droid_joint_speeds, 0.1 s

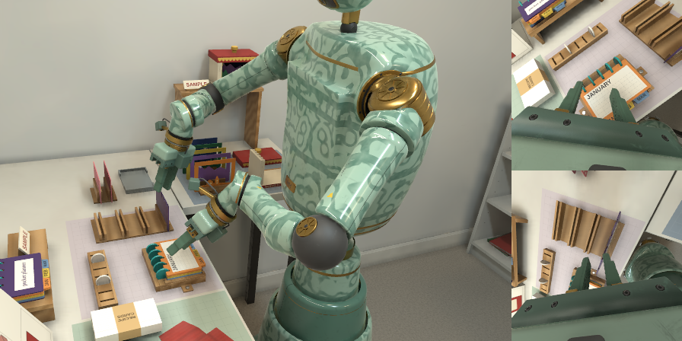R joints 50 34 -62 115 83 -123 -18, 443 -150 925, 28 -4 -96, -79 -58 -21, 24. L joints 58 33 -94 117 34 -84 -106, 441 62 879, 64 -21 -74, -61 -72 -33, 50. Torso joints 377. Base. Camera 628 980 1546, -33 -83 -44, -94 33 8

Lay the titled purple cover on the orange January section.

[0.20, 0.03, 0.05, -0.34, 0.74, -0.14, 0.83, 0.78, -0.11, 0.04, -0.42, 0.07, -1.15, -0.06, -0.21, 0.54, 0.000, 0.000, 0.000, 0.00]
